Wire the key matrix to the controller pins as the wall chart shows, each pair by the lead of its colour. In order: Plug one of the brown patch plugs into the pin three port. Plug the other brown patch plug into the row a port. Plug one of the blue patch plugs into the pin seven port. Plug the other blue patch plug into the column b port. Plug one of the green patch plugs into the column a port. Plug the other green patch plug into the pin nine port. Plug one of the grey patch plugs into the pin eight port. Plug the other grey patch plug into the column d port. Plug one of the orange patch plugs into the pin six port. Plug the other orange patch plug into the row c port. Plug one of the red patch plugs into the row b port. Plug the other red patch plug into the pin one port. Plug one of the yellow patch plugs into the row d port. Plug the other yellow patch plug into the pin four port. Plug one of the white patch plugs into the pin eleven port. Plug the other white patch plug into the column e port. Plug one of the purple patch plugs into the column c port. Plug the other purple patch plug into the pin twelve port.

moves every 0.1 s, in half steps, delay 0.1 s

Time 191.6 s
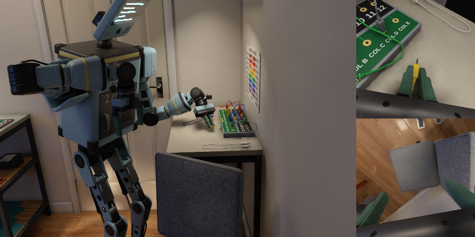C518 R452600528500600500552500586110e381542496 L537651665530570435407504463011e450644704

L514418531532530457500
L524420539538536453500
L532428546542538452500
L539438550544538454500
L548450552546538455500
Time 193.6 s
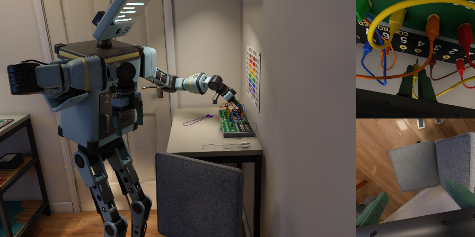C518 R451600528500600500552500586110e381542496 L586642707568573497504500600011e480606745

hold
hold
L500506498
L499512496
L500514498
L500514500
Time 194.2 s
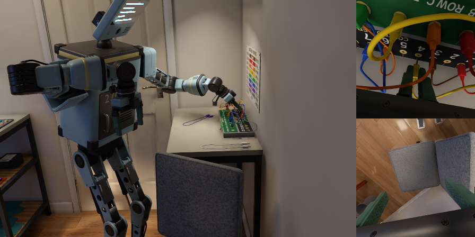C518 R451600528500600500552500585110e381542496 L585644706568573497504500600011e480608744

L500514500
L500512500
L500512500
L500514500
L500514500
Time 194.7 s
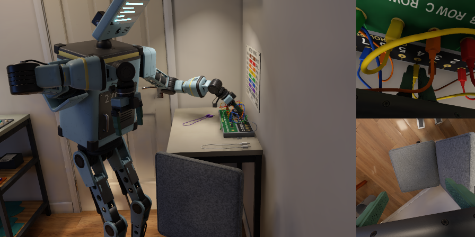C518 R451600528500600500552500586110e381542496 L585647707569573498504500600011e479609743

hold
hold
L500516500
L500524502
L500530502499500504500
L500534502500500506500
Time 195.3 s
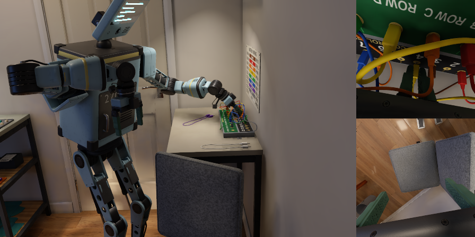C518 R451600528500600500552500586110e381542496 L585648707569572497504500600011e479610743

L500540502502500508500
L500544502501500510500
L501538504
hold
L500528502501500506500
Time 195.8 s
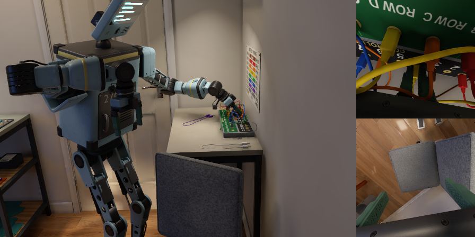C518 R451600528500600500552500586110e381542496 L585650707569573497504500600011e479610742

L500518502
L500508502501500504500
L500500500500500502500e503492503
L500498500
hold
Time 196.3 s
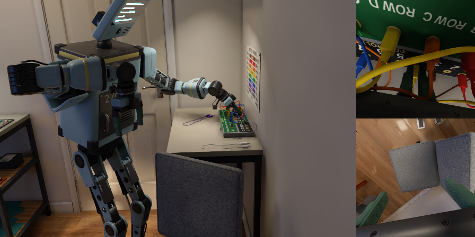C518 R451600528500600500552500585110e381542496 L585650707568573497504500600011e479610743

hold
L500498500500500500511
hold
hold
hold
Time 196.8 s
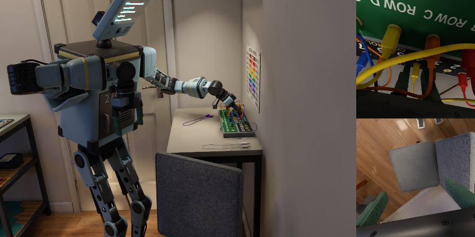C518 R451600528500600500552500585110e381541496 L585649707568573497504500600022e479609743

L498498500
L488484501
L475466500502502500500
L466448488512512499500
L461436475522524498500
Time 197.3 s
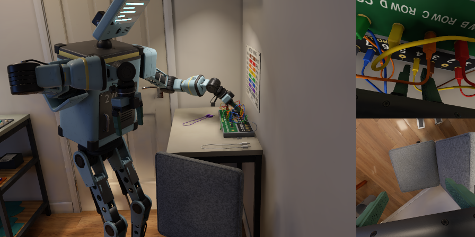C518 R452600528500600500552500586110e381541496 L582644706568573497506498600022e478607745

L460434456534536497500
L464440439545548497500
L469450427548552496500
L472460421547552496500
L477470427544546495500e550442487
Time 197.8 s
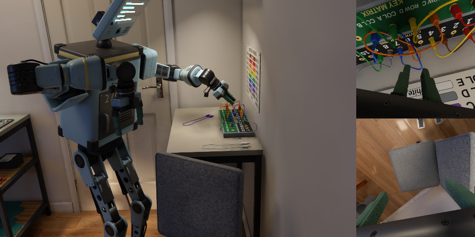C518 R451600528500600500552500585110e381541496 L572627691569572497543462582022e482591752

L482478437540540496500e537500474
L483484432538542496500e528552458
L481488418542546496500e534562446
L479490410548550496500e542550436
L481492408550550495500
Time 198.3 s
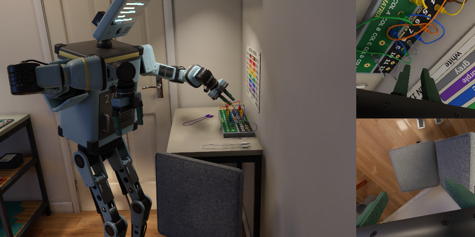C518 R451600528500600500552500586110e381542496 L567622670570571496567435535022e493593743

L483498407550550494500
L483508407550552494500
L485510409550550494500
L485514409550550495500
L485520409550550495500
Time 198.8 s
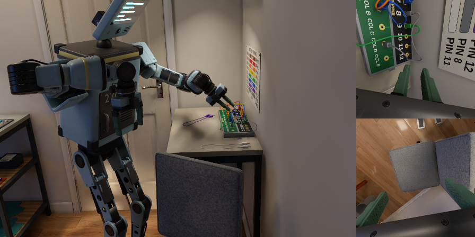C518 R451600528500600500552500585110e381541496 L562622644572569495565431468022e505602723

L486524411550550494500
L488530412550550494500
L491536414550550494500
L493542417550550494500
L497548422550550494500
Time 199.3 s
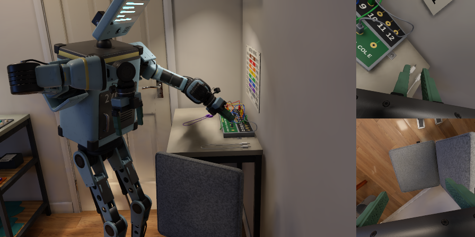C518 R451600528500600500552500586110e381541496 L559630620573568494532458415022e513604701

L501552432550548494500
L507554445546544495500
L512552460536534495500
L517546477522522497500
L514532488512512499500
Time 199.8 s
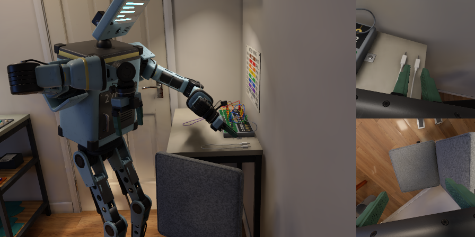C518 R451600528500600500552500586110e381541496 L561645604574567493494497400022e515604686

L505516497
hold
hold
hold
L516508496
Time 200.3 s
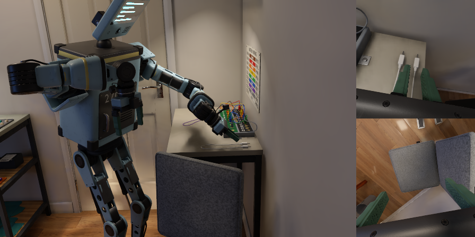C518 R451600528500600500552500586110e381541496 L562648603574567493490500400022e515604684

L532516494
L535522493
L533528492
L523530494
L512528499
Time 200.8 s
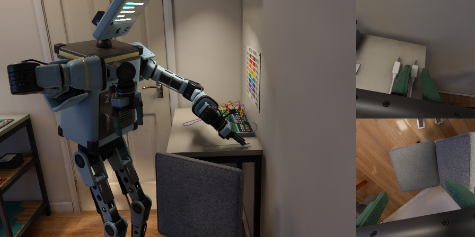C518 R451600528500600500552500585110e381541496 L570653601574567493491500400022e514605681

L504522499
L502514500
L500508500
hold
L500508500
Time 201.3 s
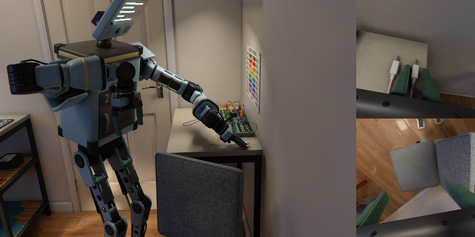C518 R451600528500600500552500585110e381541496 L571657601574567493491500400022e513606680

L500508500500502502478
hold
hold
hold
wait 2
L501488504496496501500
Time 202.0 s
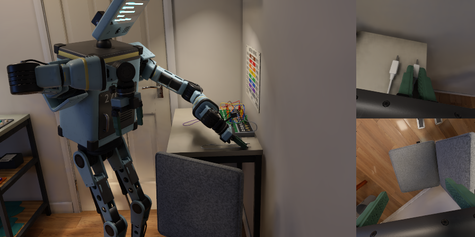C518 R451600528500600500552500586110e381541496 L571657601574567492490500401011e513606680

L502470508490490502500
L505454513476478504500
L505454521462464505500
L508458531452452508500
L509460537446448507500
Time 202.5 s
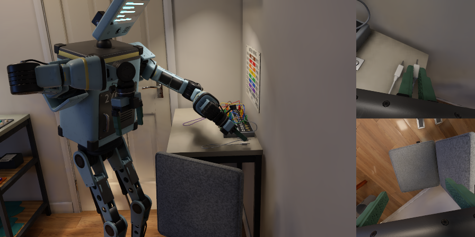C518 R451600528500600500552500586110e381541496 L572648605573568493511478403011e514606684

L510464541444446508500
L511468545444446508500
L512470547446446507500
L512472547446444507500
L512476547444444508500e490512527
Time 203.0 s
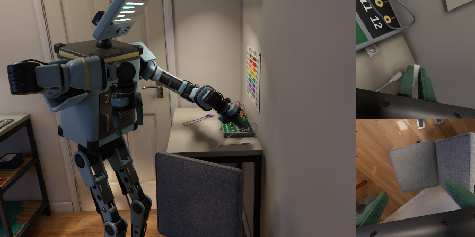C518 R451600528500600500552500586110e381541496 L575638617571570494556438445011e511609692

L512478548446444505500
L512480548446444505500
L512480548446444507500
L512486548446444507500
L512488547446444505500
